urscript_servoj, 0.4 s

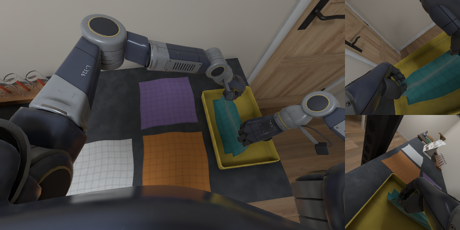R joints 88 75 -110 109 106 -75 -91, 280 -256 90, 0 -1 -100, -30 95 -1, 0, tips 16 45 122, 21 57 126, 4 55 125, -13 50 122, -28 52 109. L joints -7 83 -109 64 92 -34 -1, 468 -195 90, -1 1 -100, -30 95 1, 0, tips 17 -45 122, 21 -59 125, 4 -59 125, -12 -53 122, -28 -55 109. Torso joints 612. Base. Head 6 64. Camera 95 4 652, 43 5 -90, 10 -99 0
servoj([1.5348, 1.3067, -1.9213, 1.8966, 1.8576, -1.3030, -1.5950]) # right
rq_move(255) # right
set_thumb([0.016, 0.045, 0.122]) # right
set_index([0.021, 0.057, 0.126]) # right
set_middle([0.004, 0.055, 0.125]) # right
set_ring([-0.013, 0.050, 0.122]) # right
set_little([-0.028, 0.052, 0.109]) # right
servoj([-0.1242, 1.4441, -1.8940, 1.1168, 1.6090, -0.5866, -0.0179]) # left
rq_move(255) # left
set_thumb([0.017, -0.045, 0.122]) # left
set_index([0.021, -0.059, 0.125]) # left
set_middle([0.004, -0.059, 0.125]) # left
set_ring([-0.012, -0.053, 0.122]) # left
set_little([-0.028, -0.055, 0.109]) # left
set_torso([0.612])
set_base([0.000, 0.000, 0.0000])
set_head([0.1007, 1.1201])

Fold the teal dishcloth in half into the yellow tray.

servoj([1.5463, 1.2700, -1.9541, 1.8013, 1.8365, -1.3112, -1.6912]) # right
set_thumb([0.017, 0.058, 0.116]) # right
set_index([0.020, 0.045, 0.121]) # right
set_middle([0.004, 0.051, 0.123]) # right
set_little([-0.027, 0.052, 0.109]) # right
servoj([-0.2053, 1.3839, -1.8939, 0.9922, 1.6270, -0.5558, -0.0657]) # left
set_thumb([0.017, -0.055, 0.117]) # left
set_index([0.020, -0.047, 0.121]) # left
set_middle([0.004, -0.056, 0.123]) # left
set_ring([-0.012, -0.054, 0.122]) # left
set_torso([0.614])
set_base([0.000, 0.000, -0.0002])
set_head([0.1007, 1.1189])
